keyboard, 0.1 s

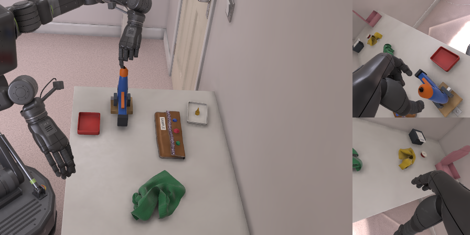R -205 1014 916, 0 100 0, 78 0 -63, 96, tips 15 -12 123, 21 106 124, 4 106 125, -13 107 122, -28 104 102. L -59 1074 1511, 0 100 0, 20 0 98, 37, tips 14 -11 125, 15 -82 126, 6 -44 75, -10 -40 66, -22 -39 60. Base. Camera 1316, 9 66 74, 99 -13 0

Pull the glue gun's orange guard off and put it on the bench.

L> f8 x7 index 0 1 0
